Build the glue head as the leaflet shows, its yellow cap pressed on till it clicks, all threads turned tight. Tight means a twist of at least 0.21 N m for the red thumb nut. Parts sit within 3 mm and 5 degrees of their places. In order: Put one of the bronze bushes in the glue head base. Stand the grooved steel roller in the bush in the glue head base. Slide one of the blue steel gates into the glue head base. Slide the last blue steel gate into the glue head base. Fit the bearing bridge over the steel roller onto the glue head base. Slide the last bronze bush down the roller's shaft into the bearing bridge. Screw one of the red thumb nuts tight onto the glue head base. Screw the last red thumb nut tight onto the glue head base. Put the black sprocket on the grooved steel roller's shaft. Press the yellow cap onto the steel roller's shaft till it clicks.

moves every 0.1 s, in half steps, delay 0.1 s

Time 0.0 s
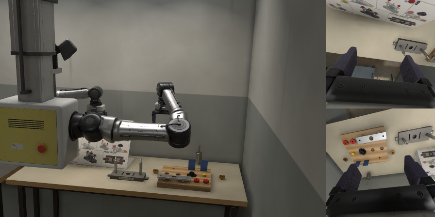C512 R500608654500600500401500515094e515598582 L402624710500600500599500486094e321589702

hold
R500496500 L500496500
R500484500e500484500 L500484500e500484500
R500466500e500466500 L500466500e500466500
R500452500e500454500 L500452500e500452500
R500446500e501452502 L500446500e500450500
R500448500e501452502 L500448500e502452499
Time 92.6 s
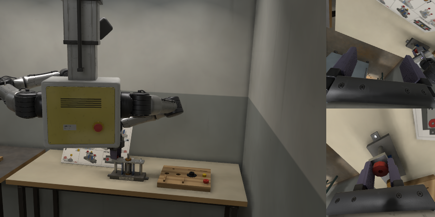C512 R434665681500600500546500589031e511590684 L363599702500600500599500511094e294568660

R500500500500608500500
R500500500500614500500e506524490
R500500500500614500500
R500500500500614500500
R500500500500614500500
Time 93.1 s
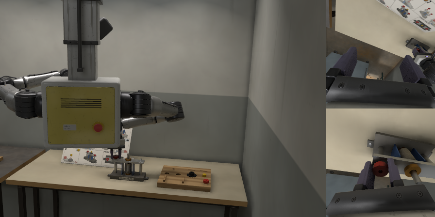C512 R434665681500600500599500513031e513596681 L363599701500600500599500511094e294568660

R500500500500614500500
R500500500500614500500
R500500500500614500500
R500500500498614501500e503524487
R500500500498614501500
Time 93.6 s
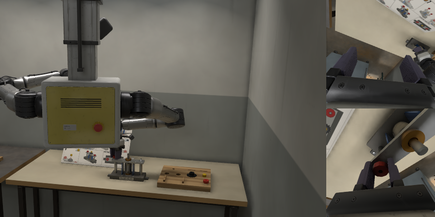C512 R434665681500600500564500423031e515605677 L363599701500600500599500511094e294568660

R500500500500614500500
R500500500500614500500
R500500500498614501500
R500500500498614501500
R500500500500614500500
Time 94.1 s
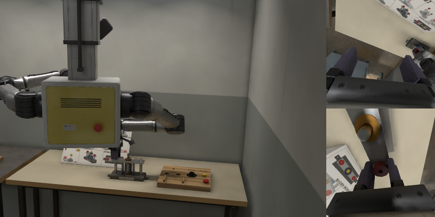C512 R434665681500600500469500405031e515612673 L363599701500600500599500511094e294568660

R500500500498614501500e499526485
R500500500498614501500
R500500500500614500500
R500500500500614500500
R500500500500614500500
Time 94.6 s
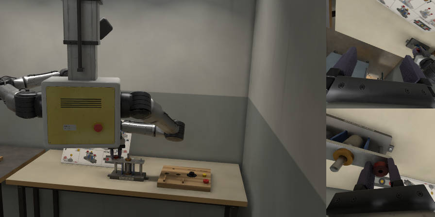C512 R434665681500600500403500476031e515620669 L363599701500600500599500511094e294568660

R500500500501614502500
R500500500501614502500e494532476
R500500500500614500500
R500500500500612500500
R500500500501614502500
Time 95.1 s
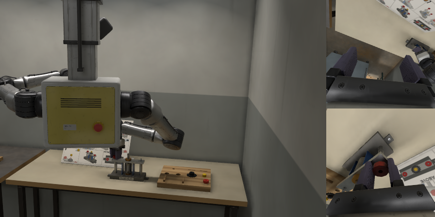C512 R434665681500600500428500570031e513629663 L363599701500600500599500511094e294568660

R500500500501606502500e489534474
R500500500500568500500
R500500500500528500500
hold
hold
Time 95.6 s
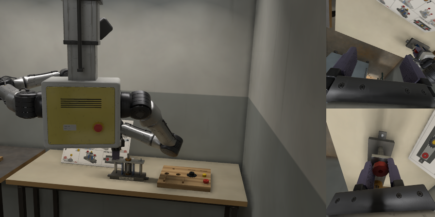C512 R434665681500600500481500598031e511636658 L363599701500600500599500511094e294568660

R500500500500498500510
R500500500500498500507
hold
hold
R500500500500494500500
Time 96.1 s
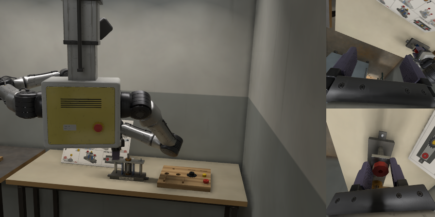C512 R434665681500600500480500598038e511636658 L363599701500600500599500511094e294568660

R500500500500456500500
R500500500500414500500
R501498502500390500500
R501498502500386500500e514458529
R500500500500386500500
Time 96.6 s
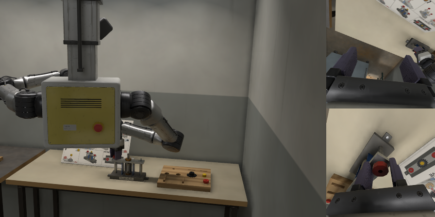C512 R434665681500600500428500570038e512631661 L363599702500600500599500511094e294568660

R500500500500388500500
R499500498498386501500
R500500500498386501500
R500500500500386500500e506462524
R500500500500386500500
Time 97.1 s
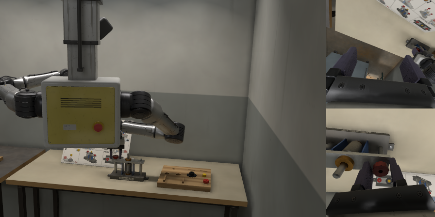C512 R434665681500600500403500477038e515622667 L363599701500600500599500511094e294568660

R500500500500386500500
R500500500500386500500
R500500500500386500500
R500498500500386500500
R500500500500388500500e499464521
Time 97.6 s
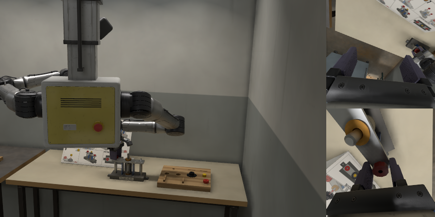C512 R434665681500600500468500405038e515614672 L363599701500600500599500511094e294568660

R500500500500386500500
R500500500500386500500
R500498500500386500500
R500500500500386500500
R500500500500386500500
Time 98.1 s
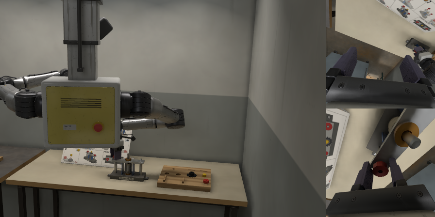C512 R434665681500600500563500422038e515605677 L363599701500600500599500511094e294568660

R500500500500386500500
R500498500500386500500
R500500500500386500500
R498500501500386500500e490466516
R500500500500386500500
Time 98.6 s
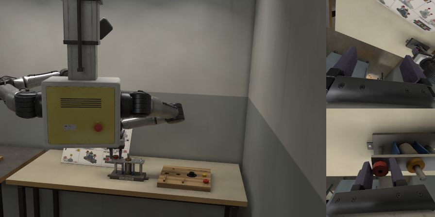C512 R434665681500600500599500512038e514598680 L363599702500600500599500511094e294568660

R500498500500388500500
R500500500500388500500
R500500500500394500500
R500500500500430500500
hold
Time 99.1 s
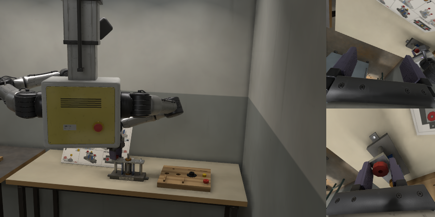C512 R434665681500600500547500588038e511591684 L363599702500600500599500511094e294568660

R500500500
R500500500500500500500
hold
R500500500500500500482
hold
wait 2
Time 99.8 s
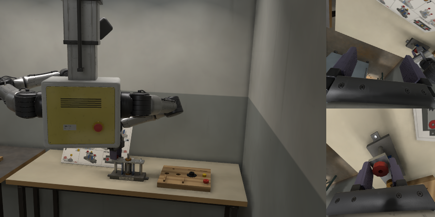C512 R434665681500600500542500591038e511590684 L363599701500600500599500511094e294568660

hold
hold
R500500500500508500500
R500500500500544500500
R500500500500586500500
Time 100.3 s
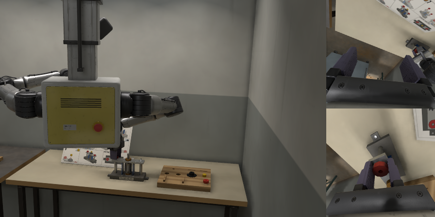C512 R434665681500600500544500590031e511590684 L363599702500600500599500511094e294568660

R500500500500610500500
R500500500500614500500e508526489
R500500500500614500500
R500500500500614500500
R500500500500614500500
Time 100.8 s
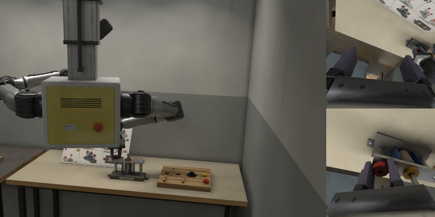C512 R434665681500600500597500523031e513596681 L363599702500600500599500511094e294568660

R500500500500614500500
R500500500500614500500
R500500500500612500500e505524488
R500500500500614500500
R500500500500614500500
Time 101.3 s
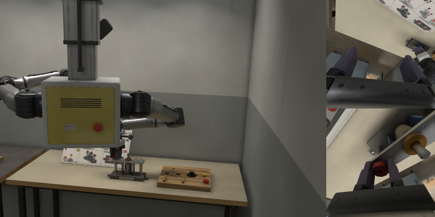C512 R434665681500600500571500430031e515604678 L363599701500600500599500511094e294568660

R500500500500614500500
R500500500500614500500
R500500500500614500500
R500500500500614500500e501526484
R500500500500614500500
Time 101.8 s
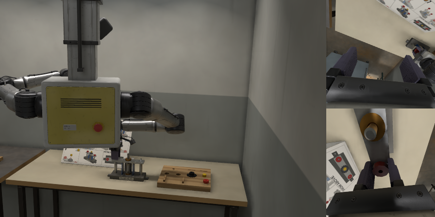C512 R434665681500600500479500402031e515612673 L363599701500600500599500511094e294568660

R500500500500614500500
R500500500500614500500
R500500500500614500500
R500500500500614500500e497530481
R500500500500614500500
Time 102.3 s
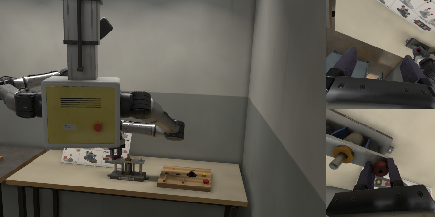C512 R434665681500600500406500466031e515620668 L363599701500600500599500511094e294568659

R500500500500614500500
R500500500500614500500
R501500502500614500500e493534477
R501500502500614500500
R501500502500614500500
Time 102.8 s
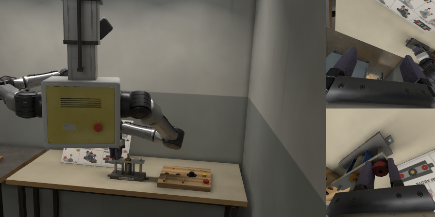C512 R434665681500600500421500562031e513629662 L363599701500600500599500511094e294568660

R501500502500606500500
R501500502500568500500
R500500500500528500500
hold
hold
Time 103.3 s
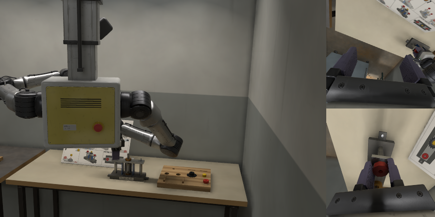C512 R434665681500600500481500598031e510636657 L363599701500600500599500511094e294568660

R500500500500500500510
R500500500500500500507
hold
hold
hold
hold
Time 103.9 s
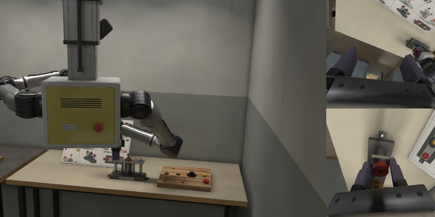C512 R434665681500600500481500598038e510636657 L363599702500600500599500511094e294568660

R500500500500492500500e505490506
R500500500500454500500
R501500502500414500500
R501500502500390500500
R500500500500386500500
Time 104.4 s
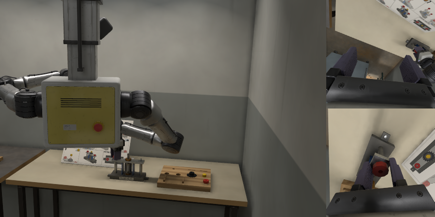C512 R434665681500600500444500583038e512633660 L363599702500600500599500511094e294568660

R500498500500386500500
R500498500500386500500e510460529
R500500500498386501500
R500500500500386500500
R500500500500388500500
